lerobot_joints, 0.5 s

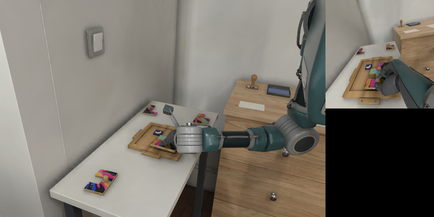R joints -3 13 -32 103 -48 -95 148, 457 -195 48, 71 -17 -68, -23 -97 1, 2, tips 15 35 124, 16 60 125, 6 45 62, -10 43 56, -22 42 50. Torso joints 819. Base. Camera 167 529 550, 35 -83 -43, -92 -40 3
{"j1.pos": -2.7, "j2.pos": 12.8, "j3.pos": -31.8, "j4.pos": 103.5, "j5.pos": -48.5, "j6.pos": -94.5, "j7.pos": 148.2, "grip.pos": 2, "thumb_x.pos": 15.3, "thumb_y.pos": 35.2, "thumb_z.pos": 124.2, "index_x.pos": 15.7, "index_y.pos": 59.8, "index_z.pos": 125.3, "middle_x.pos": 6.4, "middle_y.pos": 45.0, "middle_z.pos": 62.5, "ring_x.pos": -9.9, "ring_y.pos": 42.9, "ring_z.pos": 55.8, "little_x.pos": -21.9, "little_y.pos": 41.7, "little_z.pos": 50.4, "t1.pos": 818.6, "forward.pos": 0.0, "left.pos": 0.0, "turn_left.pos": 0.0}

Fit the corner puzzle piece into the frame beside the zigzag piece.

{"j1.pos": -2.4, "j2.pos": 12.6, "j3.pos": -32.1, "j4.pos": 102.5, "j5.pos": -48.6, "j6.pos": -94.2, "j7.pos": 147.7, "grip.pos": 0, "thumb_x.pos": 16.2, "thumb_y.pos": 45.7, "thumb_z.pos": 121.1, "index_x.pos": 17.8, "index_y.pos": 48.7, "index_z.pos": 121.3, "middle_x.pos": 6.3, "middle_y.pos": 45.1, "middle_z.pos": 62.4, "ring_x.pos": -10.1, "ring_y.pos": 43.2, "ring_z.pos": 55.7, "little_x.pos": -21.5, "little_y.pos": 41.8, "little_z.pos": 50.3, "t1.pos": 818.6, "forward.pos": 0.0, "left.pos": 0.1, "turn_left.pos": 0.0}
